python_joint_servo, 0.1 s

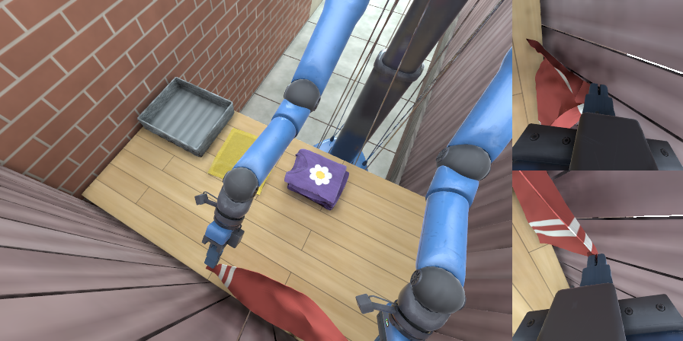R joints 0 48 56 1 -56 -91, 856 -215 345, 74 1 -67, 67 1 74, 2. L joints -2 47 57 -2 -57 93, 855 193 346, 74 1 -67, 67 0 74, 2. Torso joints 807. Base. Camera 828 -82 977, -34 -23 -91, -50 86 -3
right.servo_j([0.002, 0.833, 0.985, 0.013, -0.982, -1.590])
right.gripper.move(0.002)
left.servo_j([-0.039, 0.826, 1.001, -0.042, -0.988, 1.625])
left.gripper.move(0.002)
torso.move(0.807)
base.move(0.000, 0.000, 0.000)

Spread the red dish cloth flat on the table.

right.servo_j([0.002, 0.827, 0.992, 0.013, -0.977, -1.590])
right.gripper.move(0.005)
left.servo_j([-0.039, 0.823, 1.004, -0.042, -0.989, 1.625])
left.gripper.move(0.003)
